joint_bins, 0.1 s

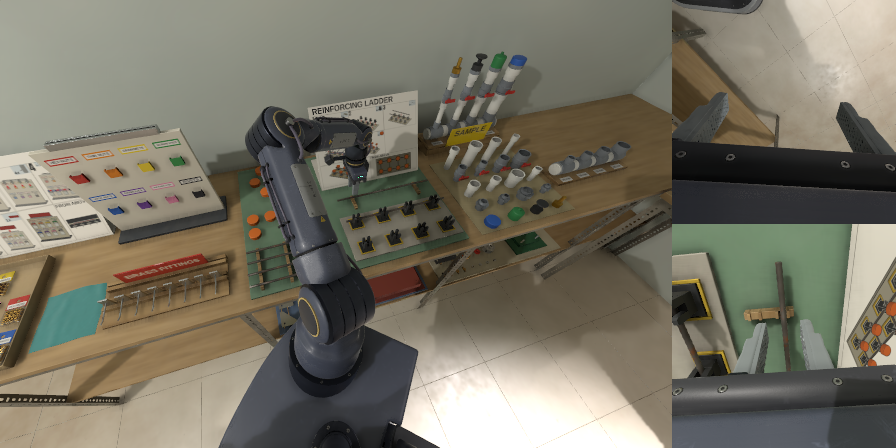R joints 32 52 -74 81 55 64 32, 207 -675 77, 0 0 -100, 66 -75 0, 32. L joints 14 -5 -4 113 -21 67 -11, 316 363 263, 0 0 -100, 0 100 0, 110. Torso joints 521. Base. Head -66 54. Camera 2 -67 744, 24 -53 -81, -91 -41 0

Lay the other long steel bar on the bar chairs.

136 129 130 123 128 130 125 74 128 128 128 128 128 128 128 255 128 128 128 128 128 128
